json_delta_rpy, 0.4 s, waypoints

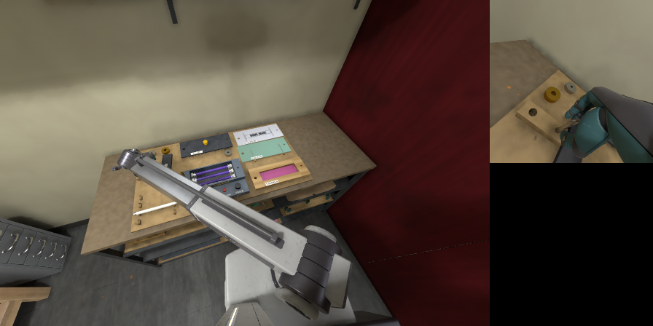R 604 649 913, -1 0 -100, 98 20 -1, 22, tips 15 29 121, 24 66 123, 6 66 122, -9 31 78, -19 32 70. Base. Camera 27 167 1658, 60 -6 -80, -9 -100 0

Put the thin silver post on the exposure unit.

{"arm": {"position": {"x": 0.1, "y": -0.5, "z": -13.6}, "rotation": {"roll": 0.6, "pitch": -0.4, "yaw": 0.6}, "thumb": {"thumb_x": 0.1, "thumb_y": -0.3, "thumb_z": 0.1}, "index": {"index_x": 0.0, "index_y": -0.1, "index_z": 0.1}, "middle": {"middle_x": -0.3, "middle_y": 0.0, "middle_z": 0.4}, "ring": {"ring_x": 0.5, "ring_y": 0.4, "ring_z": -0.3}, "little": {"little_x": 0.8, "little_y": 0.3, "little_z": 0.2}}, "base": {"forward": -0.1, "left": -0.1, "turn_left": 0.0}}
